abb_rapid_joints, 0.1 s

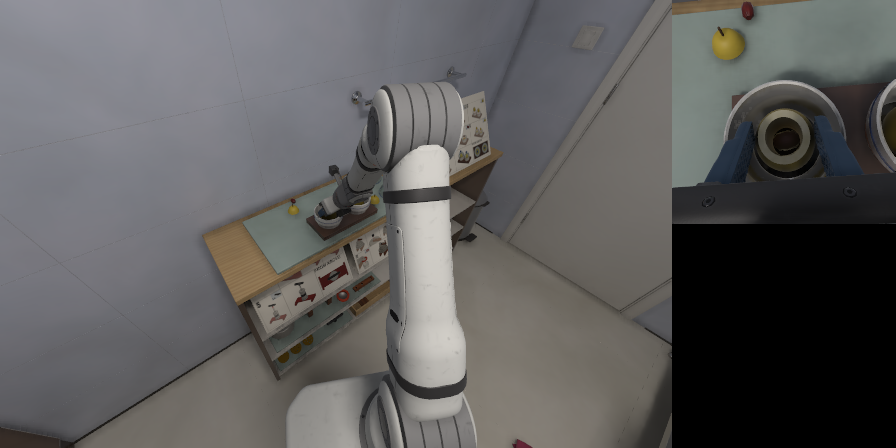R joints 1 31 112 -99 -17 -103, 671 55 882, 54 28 -79, 46 -89 -1, 51. Torso joints 437. Camera 5 137 1472, 71 -11 -70, -16 -99 0
MoveAbsJ [0.9,30.8,112.2,-99.3,-17.2,-103.1], vmax, fine, tool0;
g_MoveTo 50.8;
Set_torso [436.9];

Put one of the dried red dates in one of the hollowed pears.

MoveAbsJ [0.6,30.4,112.3,-99.0,-16.0,-101.5], vmax, fine, tool0;
g_MoveTo 49.3;
